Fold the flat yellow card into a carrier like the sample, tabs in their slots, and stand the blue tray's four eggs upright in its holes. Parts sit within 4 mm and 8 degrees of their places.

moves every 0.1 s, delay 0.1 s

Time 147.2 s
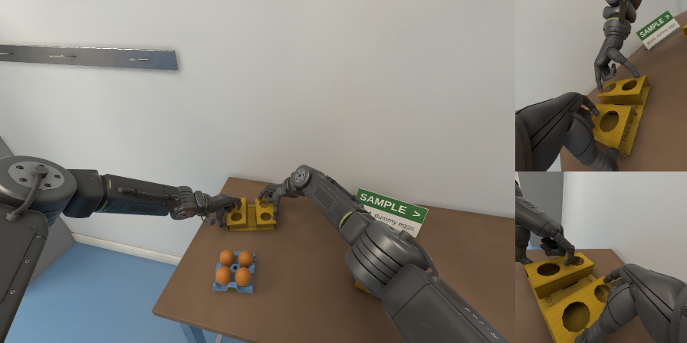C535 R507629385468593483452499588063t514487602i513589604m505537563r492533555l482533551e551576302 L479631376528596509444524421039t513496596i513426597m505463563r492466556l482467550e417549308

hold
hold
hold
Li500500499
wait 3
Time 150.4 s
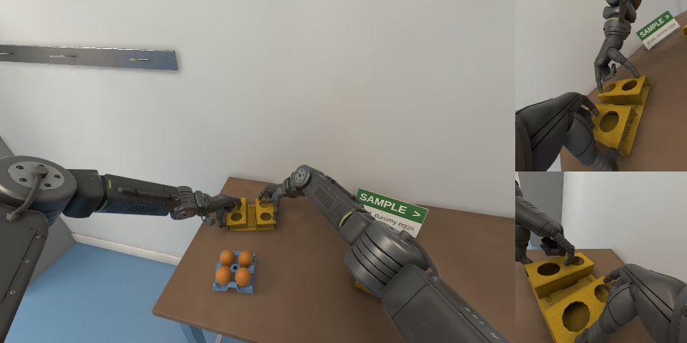C535 R507629385468593483452499588063t514487602i513589604m505537563r492533555l482533551e551576302 L479631376528596509444524421039t512496596i513426597m505463563r492466556l482467550e417549308

Lt500499500
hold
Li500500501
hold
Lt501500500i501500501
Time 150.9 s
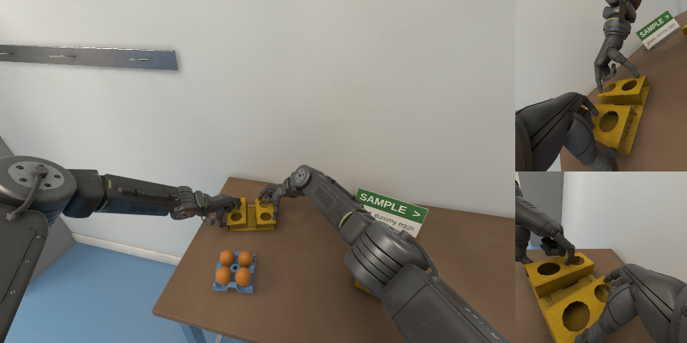C535 R507629385468593483452499588063t514487602i513589603m505537563r492533555l482533551e551576302 L479631376528596509444524421038t512495596i512426596m505463563r492466556l482467550e417549308

hold
hold
Rt495509502
Li500501500
hold
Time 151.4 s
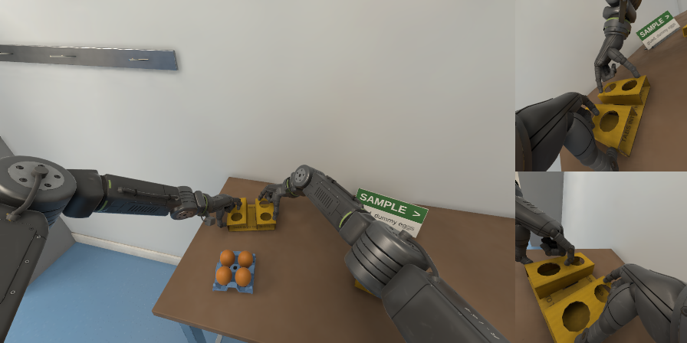C535 R507629385468593483452499588063t514488602i513589604m505537563r492533555l482533551e551576302 L479631376528596509444524421039t513495596i513426597m505463563r492466556l482467550e417549308

Rt495508501
Rt495507501
Rt495506500
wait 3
Ri497486503
hold
Rt496507501
hold
hold
Rt496508501 L501502500i500501499
L501503500
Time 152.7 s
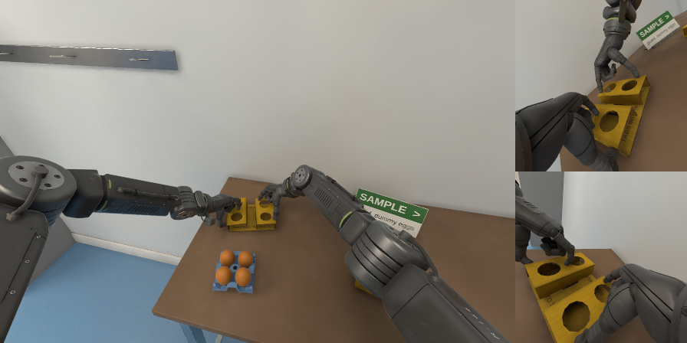C535 R507629385468593483452499588063t514487602i513589604m505537563r492533555l482533551e551576302 L479631376528596509444524421038t513495596i513426597m505463563r492466556l482467550e417549308

L501504501
Rt496508502 L501505501i499500500
L501505501
L501505501
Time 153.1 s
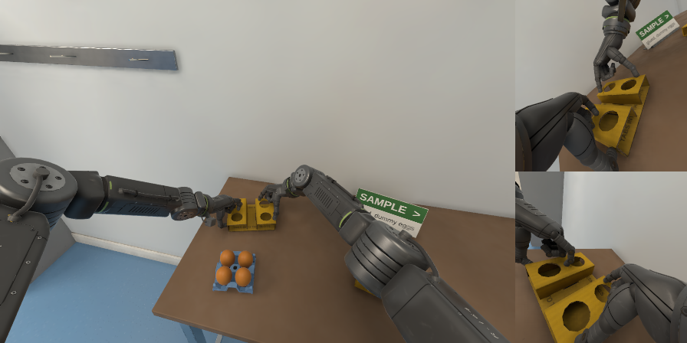C535 R507629385468593483452499588063t514487602i513589604m505537563r492533555l482533551e551576302 L479632376528596509444524421038t513495596i512426596m505463563r492466556l482467550e417550309

Rt496509502 L501504501i500499501
Ri498486503
hold
hold
